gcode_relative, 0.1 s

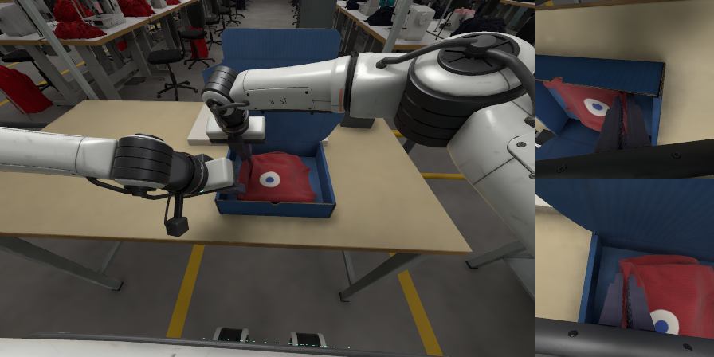R 569 89 874, 38 -2 -93, 0 -100 3, 7. L 444 94 874, 49 -31 -82, -1 93 -36, 7. Base. Head 3 49. Camera 148 4 1259, 66 3 -75, 5 -100 0

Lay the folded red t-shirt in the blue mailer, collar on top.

T1 G91 G1 X1.0 Y0.5 Z-0.5 A0.0 B0.0 C0.0 S4.9
T2 G91 G1 X0.5 Y0.0 Z-0.6 A0.1 B-0.2 C0.0 S4.6
